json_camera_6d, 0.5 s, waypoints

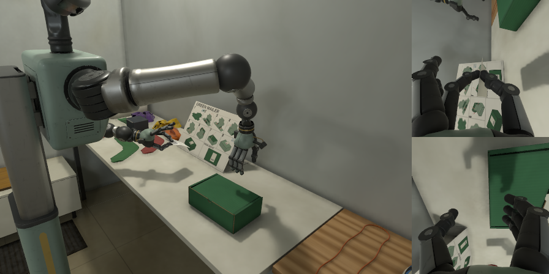R 162 109 1117, 5 90 43, -73 33 -60, 87, tips 0 -53 145, 23 52 146, 0 52 147, -23 51 147. L -172 24 1330, 98 17 -10, -13 95 28, 0, tips 0 7 144, 23 -77 145, 0 -6 146, -23 -86 142. Base. Camera 702, 2 -93 -38
{"right": {"position": [0.162, 0.109, 1.117], "rotation": [0.683, 0.286, -0.672, -0.729, 0.328, -0.601], "gripper": 0.087, "thumb": [0.000, -0.053, 0.145], "index": [0.023, 0.052, 0.146], "middle": [0.000, 0.052, 0.147], "ring": [-0.023, 0.051, 0.147]}, "left": {"position": [-0.172, 0.024, 1.330], "rotation": [-0.143, 0.261, -0.955, -0.132, 0.951, 0.280], "gripper": 0.000, "thumb": [0.000, 0.007, 0.144], "index": [0.023, -0.077, 0.145], "middle": [0.000, -0.006, 0.146], "ring": [-0.023, -0.086, 0.142]}, "base": [0.000, 0.000, 0.000]}

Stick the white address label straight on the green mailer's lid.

{"right": {"position": [0.162, 0.109, 1.117], "rotation": [0.683, 0.286, -0.672, -0.729, 0.328, -0.601], "gripper": 0.088, "thumb": [0.000, -0.053, 0.145], "index": [0.023, 0.052, 0.146], "middle": [0.000, 0.052, 0.147], "ring": [-0.023, 0.052, 0.147]}, "left": {"position": [-0.067, 0.090, 1.182], "rotation": [-0.117, 0.263, -0.958, -0.128, 0.952, 0.277], "gripper": 0.000, "thumb": [0.000, -0.005, 0.139], "index": [0.023, -0.078, 0.145], "middle": [0.000, 0.012, 0.136], "ring": [-0.023, -0.089, 0.140]}, "base": [0.000, 0.000, 0.000]}
